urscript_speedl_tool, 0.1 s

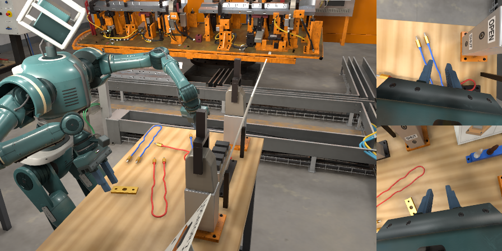R -242 586 844, 43 89 -13, -30 0 -95, 32. L 41 638 1338, 23 89 40, 88 -1 -48, 32. Base. Camera 739, -1 43 90, 100 2 0

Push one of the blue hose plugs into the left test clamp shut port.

speedl(in_tool([0.000, 0.000, 0.000, 0.00, 0.00, 0.00]), a=5) # right
rq_move(181) # right
speedl(in_tool([0.075, -0.047, 0.087, 0.68, 0.04, -1.07]), a=5) # left
rq_move(181) # left
set_base([0.000, 0.000, 0.00])
